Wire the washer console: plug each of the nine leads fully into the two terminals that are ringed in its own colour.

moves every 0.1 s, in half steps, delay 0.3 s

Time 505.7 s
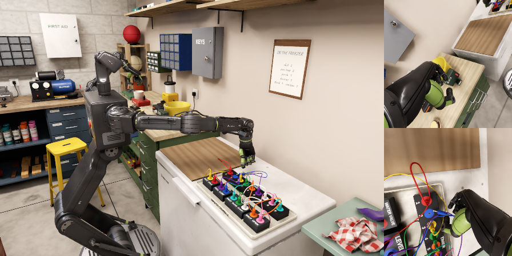C520 R566650523492580440526560576011t517529607i517566608m506544574r490541566l479539559e501584499 L402576677500600502400500500011t518472606i517434608m506457574r490460566l479461559e328583675

hold
hold
R497502495504496501500
R495504493510494501500
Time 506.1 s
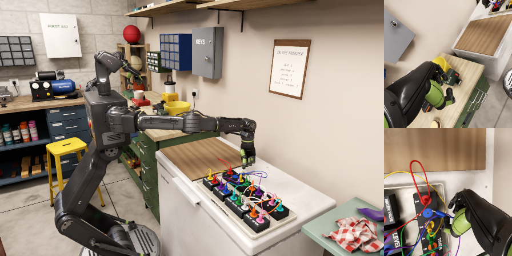C520 R567651523492577437520563575011t517529607i517566608m506544574r490541566l479539559e502586506 L401576677500600502400500500011t518472606i517434608m506457574r490460566l479461559e328583675

R494504492513492500500
R494504489511492502500
R494506492511494502500
R495506493511494502500
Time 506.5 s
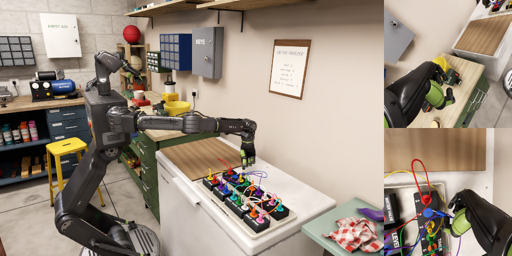C520 R567652523493579440518561578011t517529607i517566608m506544574r490541566l479539559e502586504 L401576677500600502400500500011t518472606i517434608m506457574r490460566l479461559e328583675

R497506492
R498508490503498500500
R497508492
R497508492
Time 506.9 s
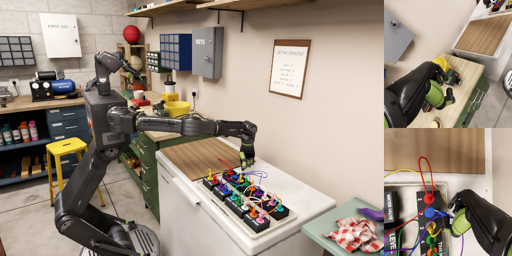C520 R566654521495584446513554583011t517529607i517566608m506544574r490541566l479539559e501587499 L401576677500600502400500500011t518472606i517434608m506457574r490460566l479461559e328583675

R498506493
R498506493
hold
hold
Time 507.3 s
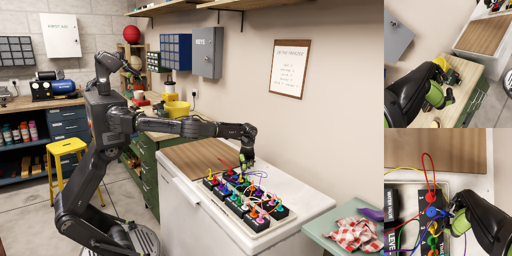C520 R566656520495585447512553584011t517529607i517566608m506544574r490541566l479539559e501588497 L402576677500600502400500500011t518472606i517434608m506457574r490460566l479461559e328583675

hold
hold
hold
hold
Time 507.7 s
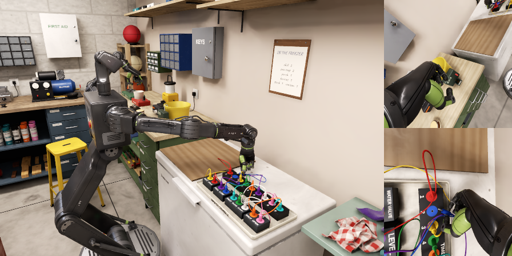C520 R566657519495585447512553584011t517529607i517566608m506544574r490541566l479539559e501589497 L402576677500600502400500500011t518472606i517434608m506457574r490460566l479461559e328583675

hold
hold
hold
R498500499490506502500
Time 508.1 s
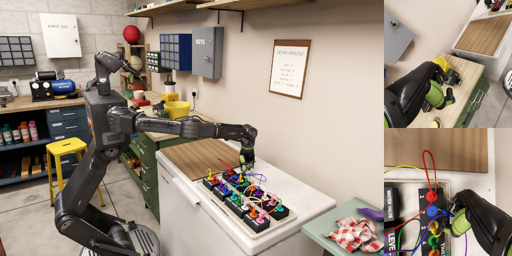C520 R566657519495585447512553584011t517529607i517566608m506544574r490541566l479539559e501589497 L402576677500600502400500500011t518472606i517434608m506457574r490460566l479461559e328583675

R498500499482510503500
R499502502477512502500
R499500502476512503500
R497500500483508501500
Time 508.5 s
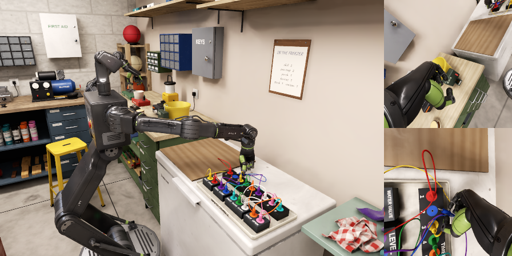C520 R566657519494583445513555582011t517529607i517566608m506544574r490541566l479539559e501589499 L401576677500600502400500500011t518472606i517434608m506457574r490460566l479461559e328583675

R498498499492504501500
hold
hold
hold
